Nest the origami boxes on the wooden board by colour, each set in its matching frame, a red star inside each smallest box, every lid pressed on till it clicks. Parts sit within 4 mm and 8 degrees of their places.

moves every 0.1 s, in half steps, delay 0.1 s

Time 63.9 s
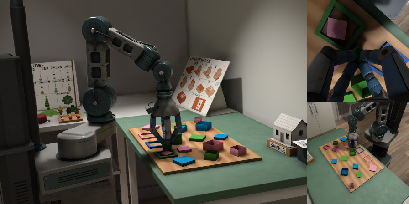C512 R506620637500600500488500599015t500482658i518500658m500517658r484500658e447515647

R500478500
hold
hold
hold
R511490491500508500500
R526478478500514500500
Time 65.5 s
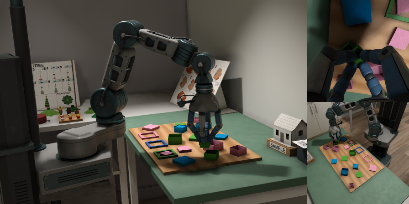C512 R543613607499600500534501594015t500482658i518500658m500517658r484500658e481521631

R518502486
hold
hold
hold
hold
R498508501
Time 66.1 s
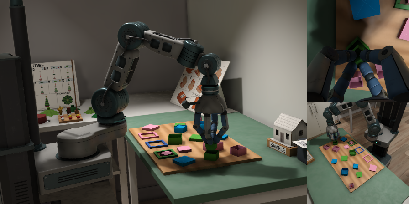C512 R545613606500600500538500593015t500482658i518500658m500517658r484500658e482522629

R497518499
R497526499
R499528498498498501500
R500524500
R501518502
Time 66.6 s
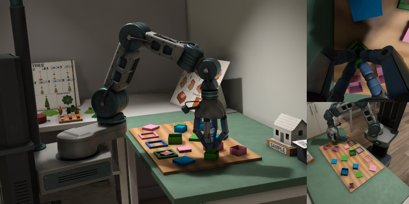C512 R545619605499600500537501593015t500482658i518500658m500517658r484500658e484523629

R500512500
R500508500
R500504500
hold
hold
